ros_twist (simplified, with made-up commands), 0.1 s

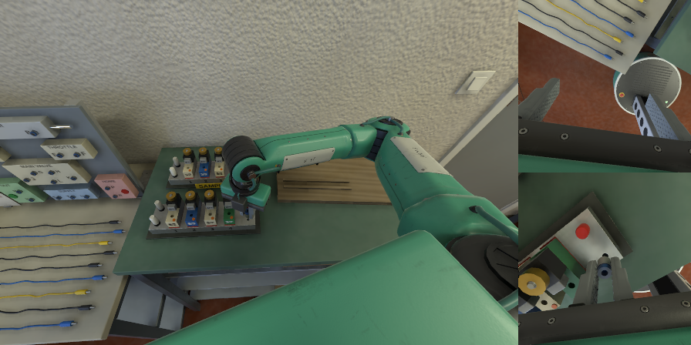R 402 -92 78, 0 0 -100, -67 -74 0, 16. L 383 449 289, 0 0 -100, 0 -100 0, 110. Base. Head -20 49. Camera 127 -25 566, 62 -23 -75, -34 -94 0

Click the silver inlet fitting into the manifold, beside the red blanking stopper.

right_twist: {linear: {x: -0.003, y: -0.004, z: -0.019}, angular: {x: 0.00, y: 0.00, z: 0.00}}
right_gripper: {position: 0.000}
left_twist: {linear: {x: 0.000, y: 0.000, z: 0.000}, angular: {x: 0.00, y: 0.00, z: 0.00}}
left_gripper: {position: 0.110}
cmd_vel: {linear: {x: 0.000, y: 0.000}, angular: {z: 0.00}}
head: {pan: 0.00, tilt: 0.00}
